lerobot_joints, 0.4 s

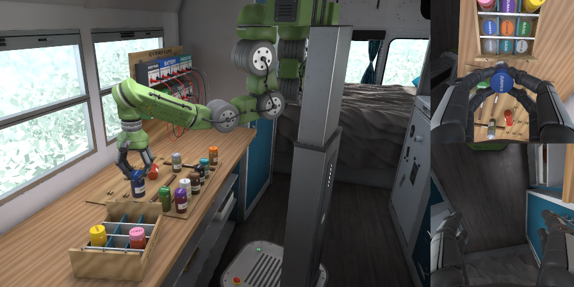R joints 80 -17 76 57 110 159 29, 150 -594 170, 0 0 -100, 100 2 0, 126, tips 18 -74 147, 18 74 147, -18 74 147, -18 -74 147. L joints 55 -20 89 46 116 153 -92, 313 529 191, 1 -1 -100, 89 46 1, 17, tips 19 15 146, 18 -18 146, -18 -18 146, -18 16 145. Torso joints 706. Base. Camera -350 1139 634, 48 -79 -37, -85 -52 0
{"right_j1.pos": 80.1, "right_j2.pos": -16.8, "right_j3.pos": 76.2, "right_j4.pos": 57.3, "right_j5.pos": 109.9, "right_j6.pos": 159.5, "right_j7.pos": 28.5, "right_grip.pos": 100, "right_thumb_x.pos": 18.4, "right_thumb_y.pos": -73.9, "right_thumb_z.pos": 146.7, "right_index_x.pos": 18.4, "right_index_y.pos": 73.7, "right_index_z.pos": 146.7, "right_middle_x.pos": -18.4, "right_middle_y.pos": 73.7, "right_middle_z.pos": 146.7, "right_ring_x.pos": -18.4, "right_ring_y.pos": -73.7, "right_ring_z.pos": 146.7, "left_j1.pos": 55.5, "left_j2.pos": -20.1, "left_j3.pos": 89.1, "left_j4.pos": 45.9, "left_j5.pos": 116.4, "left_j6.pos": 153.1, "left_j7.pos": -92.4, "left_grip.pos": 14, "left_thumb_x.pos": 19.1, "left_thumb_y.pos": 15.2, "left_thumb_z.pos": 146.1, "left_index_x.pos": 18.4, "left_index_y.pos": -18.0, "left_index_z.pos": 146.0, "left_middle_x.pos": -18.4, "left_middle_y.pos": -17.8, "left_middle_z.pos": 145.7, "left_ring_x.pos": -18.4, "left_ring_y.pos": 15.9, "left_ring_z.pos": 145.4, "t1.pos": 705.9, "forward.pos": 0.0, "left.pos": 0.0, "turn_left.pos": 0.0}

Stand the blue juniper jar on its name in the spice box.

{"right_j1.pos": 80.0, "right_j2.pos": -16.8, "right_j3.pos": 76.1, "right_j4.pos": 57.3, "right_j5.pos": 109.9, "right_j6.pos": 159.4, "right_j7.pos": 28.6, "right_grip.pos": 100, "right_thumb_x.pos": 18.4, "right_thumb_y.pos": -73.8, "right_thumb_z.pos": 146.7, "right_index_x.pos": 18.4, "right_index_y.pos": 73.6, "right_index_z.pos": 146.7, "right_middle_x.pos": -18.4, "right_middle_y.pos": 73.6, "right_middle_z.pos": 146.7, "right_ring_x.pos": -18.4, "right_ring_y.pos": -73.6, "right_ring_z.pos": 146.7, "left_j1.pos": 67.6, "left_j2.pos": -15.1, "left_j3.pos": 87.0, "left_j4.pos": 41.4, "left_j5.pos": 119.4, "left_j6.pos": 149.0, "left_j7.pos": -101.2, "left_grip.pos": 2, "left_thumb_x.pos": 18.2, "left_thumb_y.pos": -1.9, "left_thumb_z.pos": 138.7, "left_index_x.pos": 18.4, "left_index_y.pos": 6.1, "left_index_z.pos": 135.6, "left_middle_x.pos": -18.4, "left_middle_y.pos": 6.4, "left_middle_z.pos": 135.3, "left_ring_x.pos": -18.4, "left_ring_y.pos": -6.2, "left_ring_z.pos": 135.0, "t1.pos": 706.0, "forward.pos": 0.0, "left.pos": 0.1, "turn_left.pos": 0.0}
